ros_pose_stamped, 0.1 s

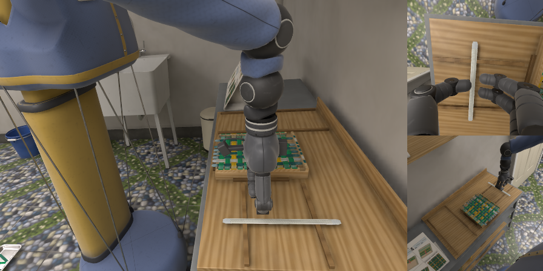R 719 -313 79, 0 1 -100, -25 97 1, 13, tips 0 -18 158, 15 17 160, -15 17 160. Base. Camera 797 -789 499, -34 82 -46, 94 34 -9
pose: {position: {x: 0.7189, y: -0.3127, z: 0.0786}, orientation: {x: -0.127, y: 0.992, z: 0.004, w: 0.001}}
gripper: {position: 0.0128}
thumb: {thumb_x: 0.0000, thumb_y: -0.0185, thumb_z: 0.1582}
index: {index_x: 0.0152, index_y: 0.0169, index_z: 0.1596}
middle: {middle_x: -0.0152, middle_y: 0.0168, middle_z: 0.1600}
base: {forward: 0.0000, left: 0.0000, turn_left: 0.000}

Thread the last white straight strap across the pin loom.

pose: {position: {x: 0.7223, y: -0.3174, z: 0.0775}, orientation: {x: -0.126, y: 0.992, z: 0.002, w: 0.004}}
thumb: {thumb_x: 0.0000, thumb_y: -0.0189, thumb_z: 0.1583}
index: {index_x: 0.0152, index_y: 0.0168, index_z: 0.1597}
middle: {middle_x: -0.0152, middle_y: 0.0178, middle_z: 0.1600}
base: {forward: 0.0001, left: 0.0000, turn_left: 0.000}
